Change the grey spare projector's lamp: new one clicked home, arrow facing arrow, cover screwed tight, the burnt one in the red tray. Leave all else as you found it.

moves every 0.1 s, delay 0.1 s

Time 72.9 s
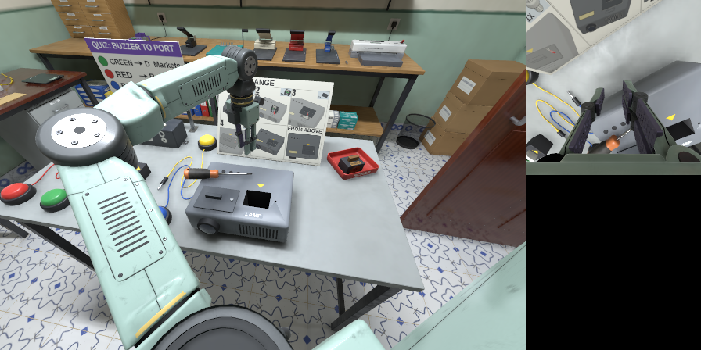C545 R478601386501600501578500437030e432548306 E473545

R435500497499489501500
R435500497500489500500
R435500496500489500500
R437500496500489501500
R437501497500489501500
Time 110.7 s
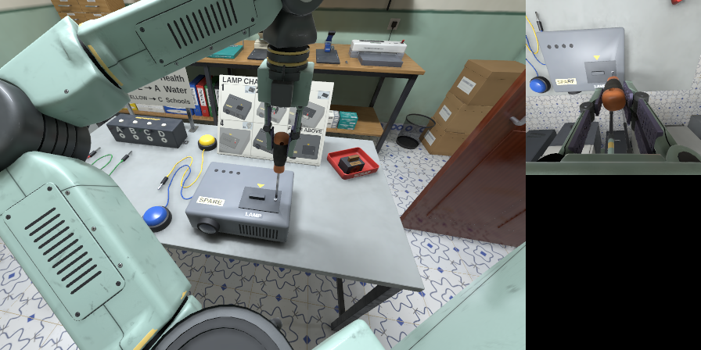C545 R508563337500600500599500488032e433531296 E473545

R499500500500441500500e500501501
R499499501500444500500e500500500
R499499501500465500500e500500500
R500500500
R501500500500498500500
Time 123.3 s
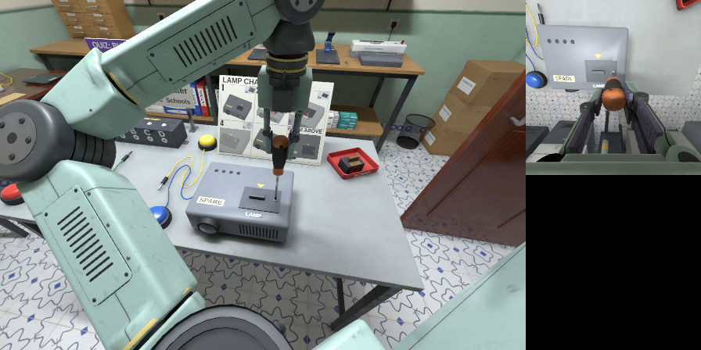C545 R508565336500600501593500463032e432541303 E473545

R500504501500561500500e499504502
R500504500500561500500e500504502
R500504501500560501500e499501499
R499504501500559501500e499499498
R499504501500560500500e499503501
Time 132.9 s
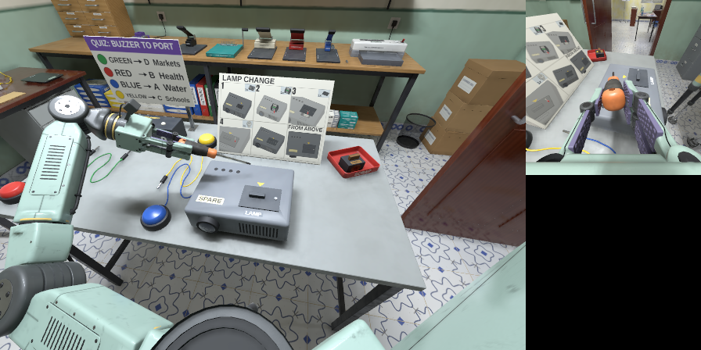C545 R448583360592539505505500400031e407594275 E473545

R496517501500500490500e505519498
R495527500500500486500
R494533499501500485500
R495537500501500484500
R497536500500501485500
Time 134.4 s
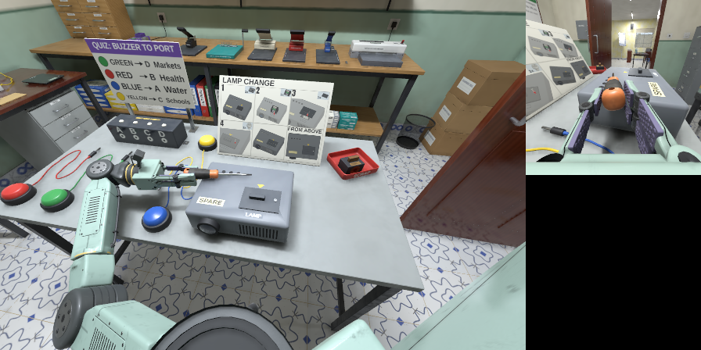C545 R445609360600504505505499400040e415620273 E473545

hold
hold
hold
R500500500500500501500
R500500500500500505500
R500499500500500509500
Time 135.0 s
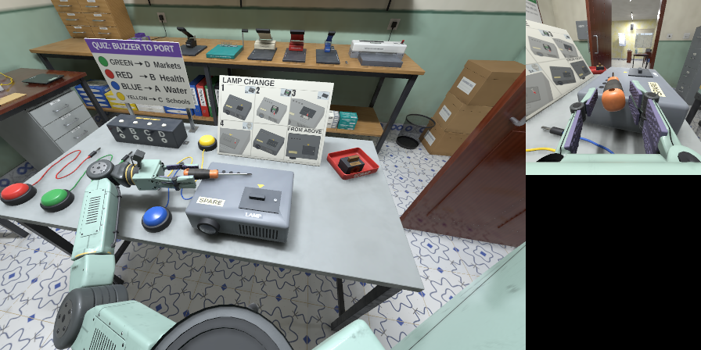C545 R445609360600505505505499400052e415619273 E473545

R500497500499500515500
R500496500499500521500
R500494500499500526500
R501493500499500529500e484457497
R504494500498500532500e487456498
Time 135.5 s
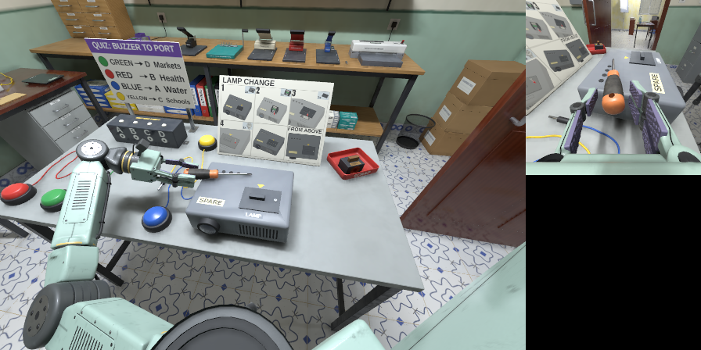C545 R445607360593536504505500400052e410608273 E473545

R507495500498500534500e490454500
R509497500498500535500
R509499500498500535500
R510501501499500534500
R510502501499500532500
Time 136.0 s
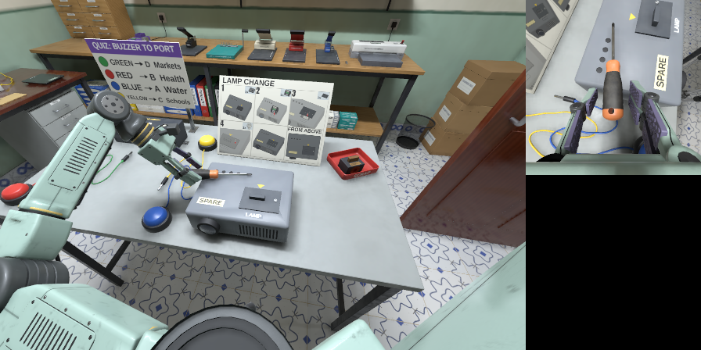C545 R448606360554584502505499400052e405583274 E473545

R510503501499500529500
R508503500498499525500
R506502500499499519500
R504501500499500513500
R502500500499500507500
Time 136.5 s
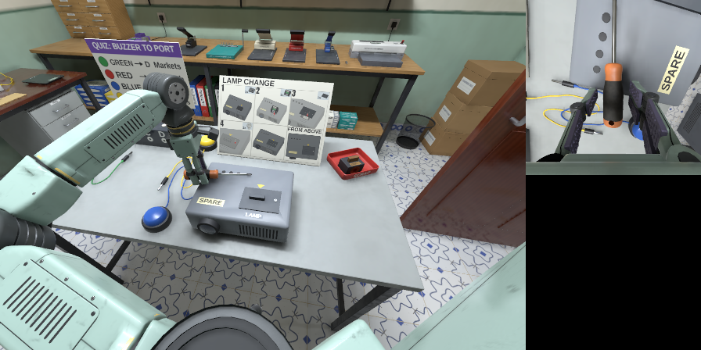C545 R453607360504600500506500400052e410563282 E473545

R501500500500500502500
hold
hold
hold
R499500500500500500460
R499501500500500500460
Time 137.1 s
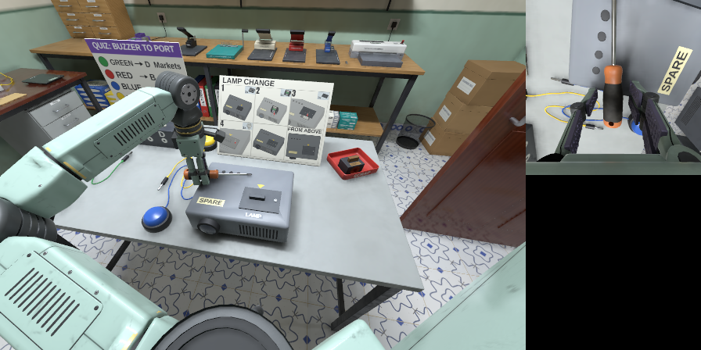C545 R454607360500600500505500400052e410562283 E473545

R499501500500500500460
R500500500500500500460
R500500500500500500460
hold
hold
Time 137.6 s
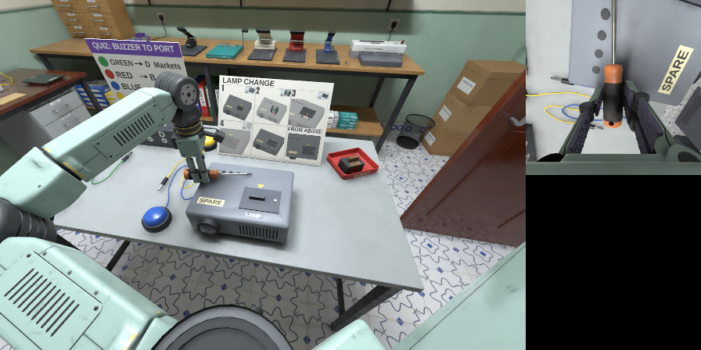C545 R453607360500600500505500400033e410562282 E473545

hold
hold
hold
R504490501500502500500e504487502
R511481503500507500500e508476504
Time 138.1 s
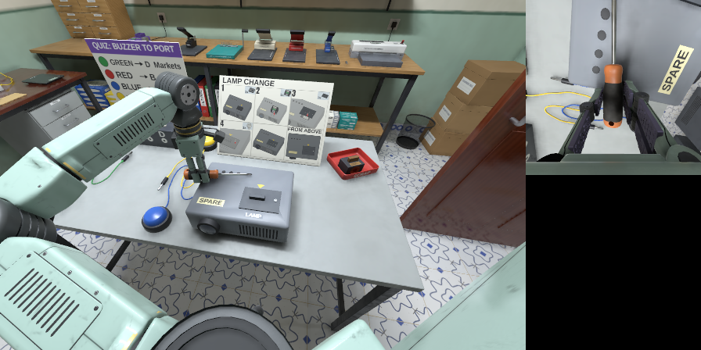C545 R454606360500600500504500400032e411560283 E473545

R531481508500517500500e514480517
R550487514500528500500
R561492518500534500500
R561497516500535500500
R562499511501536499500
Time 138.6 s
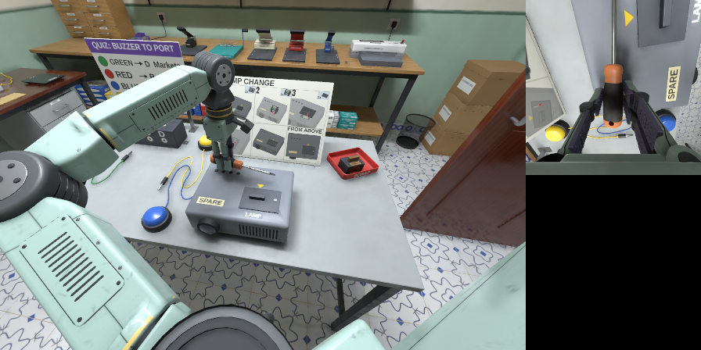C545 R480599367500600499455499411032e423555300 E473545

R562499506501535499500
R561499497500536499500
R561499487500537500500
R557501478501535500500
R555503473500534499500
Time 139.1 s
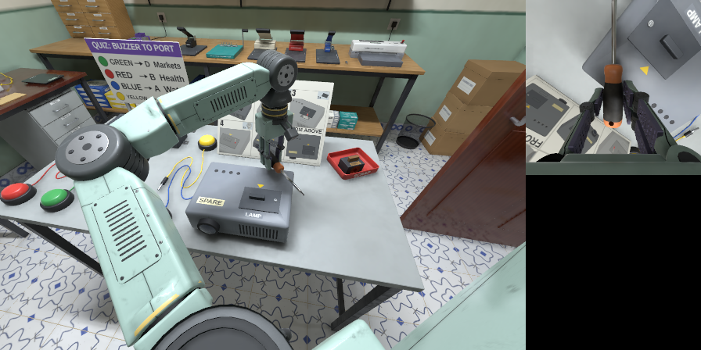C545 R510599365499600500412499453032e436556313 E473545

R548510473499530499500
R543519475499526499500
R535528480500522499500
R527533485500517500500
R517535490500511500500
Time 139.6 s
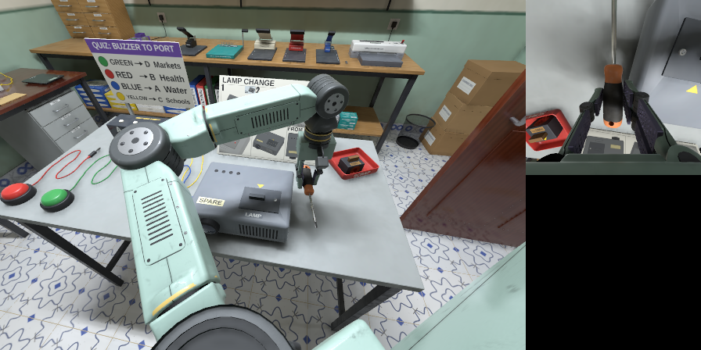C545 R534611351500600500400500504032e449562323 E473545

R511535493500507499500
R506532496500504499500
R503530498
R501524499
R500516500500500500515
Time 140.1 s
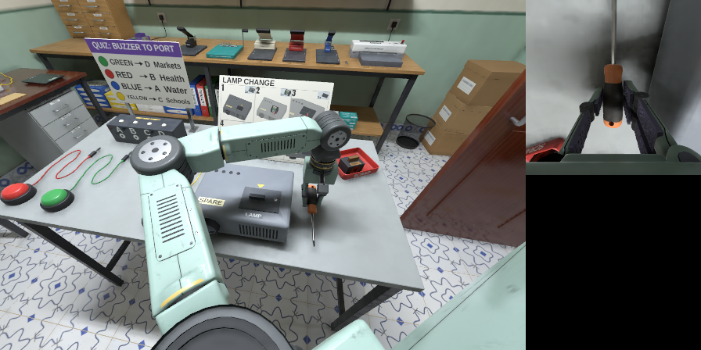C545 R537628349500600500401500512032e450570325 E473545

R499508500
hold
hold
R500500500
hold
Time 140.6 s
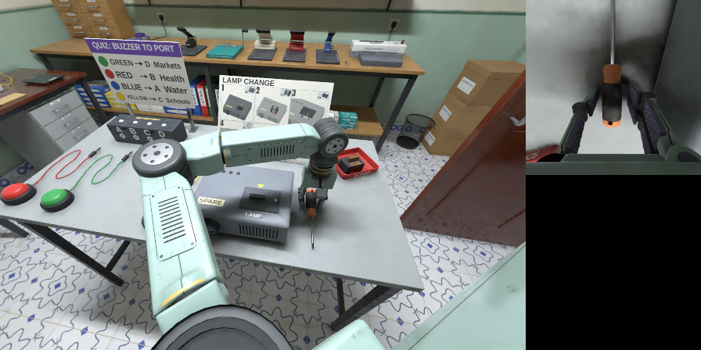C545 R537630349500600500401500512047e450571325 E473545

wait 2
R500488500
R500474500
R500461500
R499454497
R496448486
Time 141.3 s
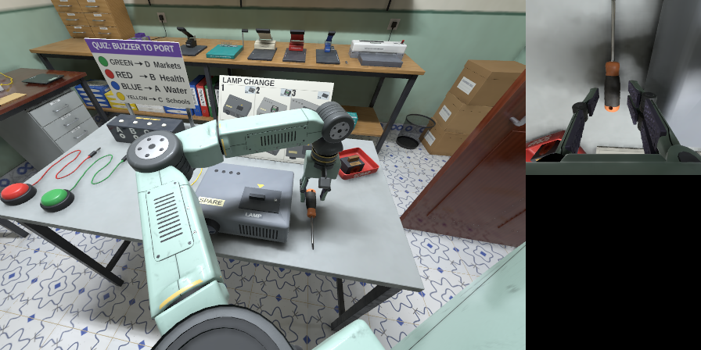C545 R537615348500600500401500512047e450564324 E473545

R493449475
R493462475
R495479482
R497492490
hold
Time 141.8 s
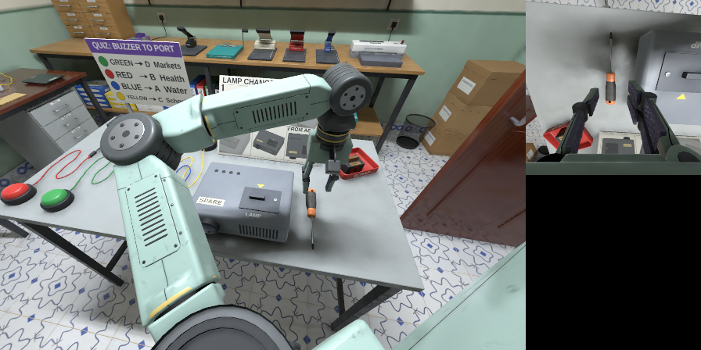C545 R534597338500600501401500512047e447555321 E473545

R500500500
hold
R500498499499500500540
R499489497499500500540
R498479494500500500540
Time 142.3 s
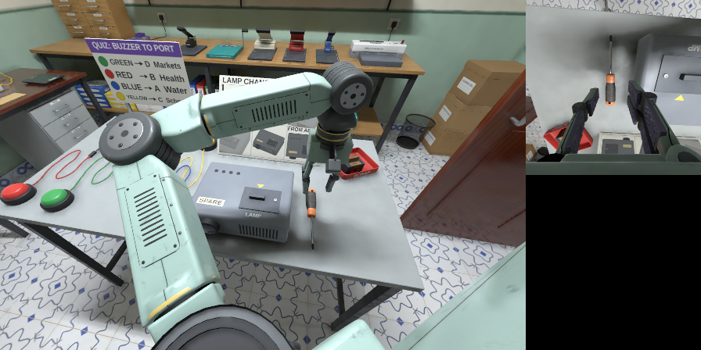C545 R534595338500600499401500512052e448554320 E473545

R498472492500500500540
R498468491500500500540
R498472493500500500540
R498479495500500500540
R499489497500500500535
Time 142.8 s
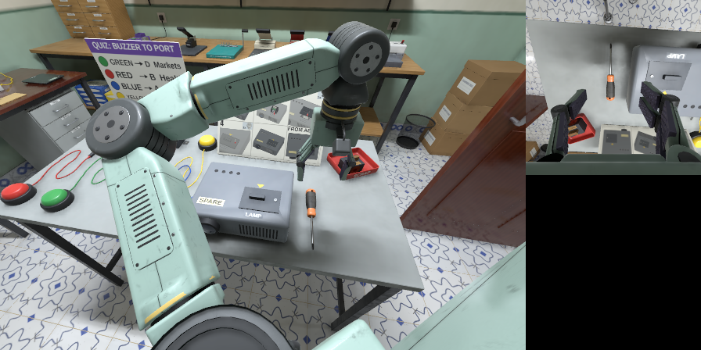C545 R533581334500600500401500512094e448547318 E473545

R500497499
hold
R500500500
hold
hold
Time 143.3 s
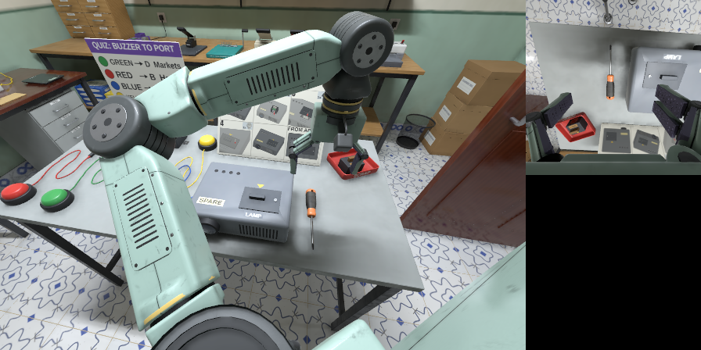C545 R533580334500600500401500512120e448546318 E473545

hold
hold
hold
hold
hold
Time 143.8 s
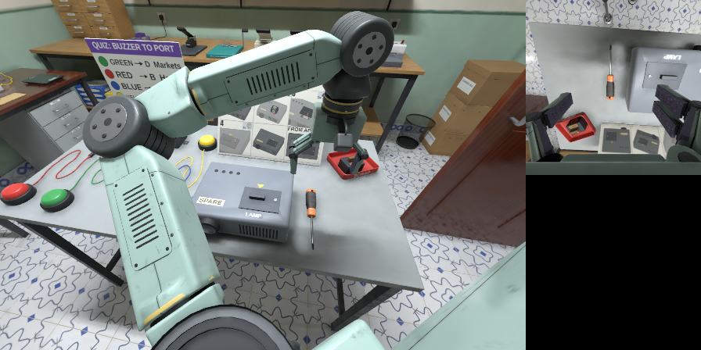C545 R533580334500600500401500512120e448546318 E473545

hold
hold
hold
hold
hold
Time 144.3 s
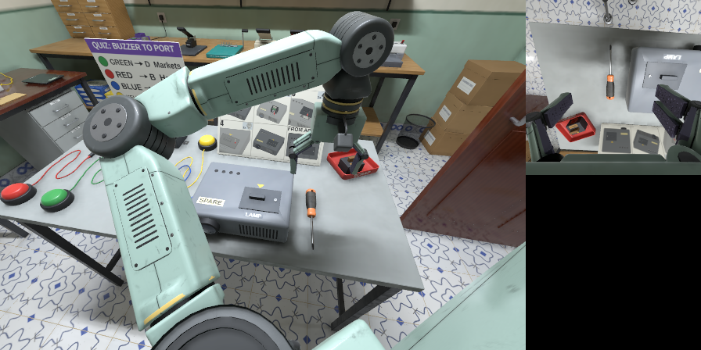C545 R533580334500600500401500512120e448546318 E473545

done
